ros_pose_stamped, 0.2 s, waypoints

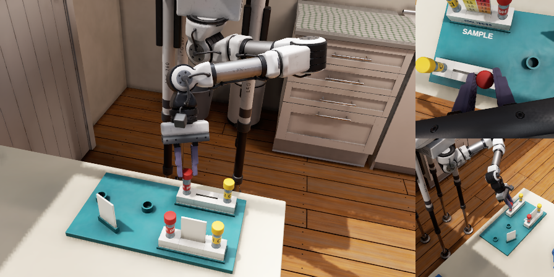R 711 27 118, 46 16 -88, 33 -94 0, 26. Camera 1374 138 716, -80 -8 -59, -14 99 5
pose: {position: {x: 0.7111, y: 0.0270, z: 0.1178}, orientation: {x: -0.954, y: -0.164, z: -0.246, w: 0.043}}
gripper: {position: 0.0256}

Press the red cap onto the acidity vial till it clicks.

pose: {position: {x: 0.7110, y: 0.0270, z: 0.1135}, orientation: {x: -0.954, y: -0.164, z: -0.246, w: 0.042}}
gripper: {position: 0.0002}
